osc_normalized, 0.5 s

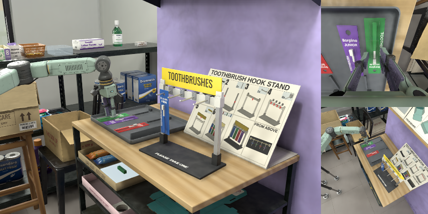R 849 135 870, 13 2 -99, -10 99 0, 30. Base. Camera 304 -1253 1350, 49 82 -29, 86 -51 0

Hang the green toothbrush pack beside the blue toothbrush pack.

[0.001, 0.001, -0.018, 0.000, 0.000, 0.000, 0.67, 0.000, 0.000, 0.000]
